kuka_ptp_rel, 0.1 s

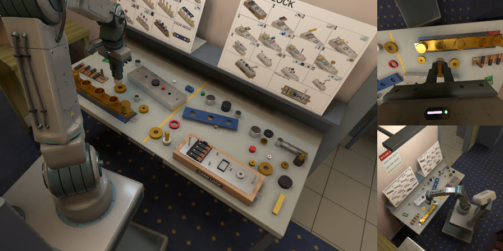R joints -40 14 -26 113 7 54 23, 467 123 150, 0 0 -100, 23 97 0, 15. Torso joints 487. Base. Camera -171 -319 745, 65 15 -75, 34 -93 11

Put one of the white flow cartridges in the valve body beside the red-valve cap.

PTP_REL {A1 -1.76, A2 1.53, A3 1.23, A4 -2.15, A5 0.26, A6 0.61, A7 3.04}
GRIP(0.0)
